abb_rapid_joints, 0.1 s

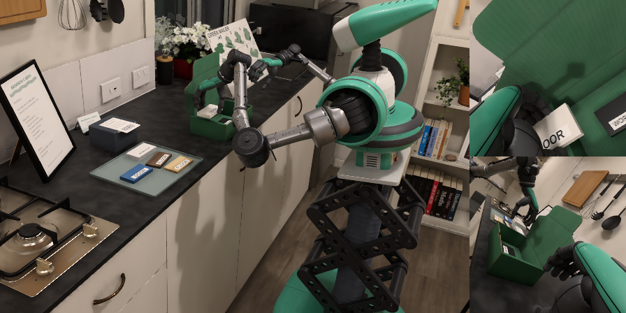R joints 30 46 2 97 110 -76 -54, 516 -246 1014, 23 54 -81, 32 74 59, 51, tips 15 14 124, 21 80 126, 4 80 125, -12 81 121, -27 83 109. L joints 68 30 -43 109 38 -103 47, 549 110 1016, 0 0 -100, -100 1 0, 47, tips 15 -16 124, 21 -78 125, 4 -79 125, -13 -78 122, -28 -75 109. Torso joints 230. Base. Camera -172 1481 1631, 37 -81 -46, -90 -44 6
T_ROB_R: MoveAbsJ [30.4,46.3,2.3,96.8,109.6,-76.2,-53.5], vmax, fine, tool0;
T_ROB_R: g_MoveTo 51.3;
T_ROB_R: Set_thumb [14.6,13.8,124.1];
T_ROB_R: Set_index [21.4,80.1,125.5];
T_ROB_R: Set_middle [3.7,80.2,124.9];
T_ROB_R: Set_ring [-12.2,80.6,121.3];
T_ROB_R: Set_little [-27.0,83.2,109.2];
T_ROB_L: MoveAbsJ [67.5,30.4,-42.9,108.6,38.3,-102.7,46.9], vmax, fine, tool0;
T_ROB_L: g_MoveTo 47.0;
T_ROB_L: Set_thumb [15.1,-16.4,124.3];
T_ROB_L: Set_index [21.1,-78.1,125.5];
T_ROB_L: Set_middle [3.8,-78.5,124.9];
T_ROB_L: Set_ring [-12.6,-78.3,121.8];
T_ROB_L: Set_little [-27.5,-75.2,109.3];
Set_torso [229.6];
Set_base [0.0,0.0,0.0];

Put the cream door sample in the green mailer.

T_ROB_R: MoveAbsJ [30.3,46.2,2.3,96.8,109.6,-76.2,-53.6], vmax, fine, tool0;
T_ROB_R: g_MoveTo 51.7;
T_ROB_R: Set_thumb [14.7,14.2,124.5];
T_ROB_R: Set_index [21.4,80.2,125.5];
T_ROB_R: Set_ring [-12.2,80.4,121.3];
T_ROB_R: Set_little [-27.0,83.6,109.3];
T_ROB_L: MoveAbsJ [70.9,22.7,-48.1,104.2,35.1,-103.5,51.1], vmax, fine, tool0;
T_ROB_L: g_MoveTo 31.9;
T_ROB_L: Set_thumb [14.9,-35.4,120.5];
T_ROB_L: Set_index [20.9,-66.9,123.3];
T_ROB_L: Set_middle [3.9,-73.2,123.9];
T_ROB_L: Set_ring [-12.8,-75.6,121.8];
T_ROB_L: Set_little [-27.6,-75.1,109.3];
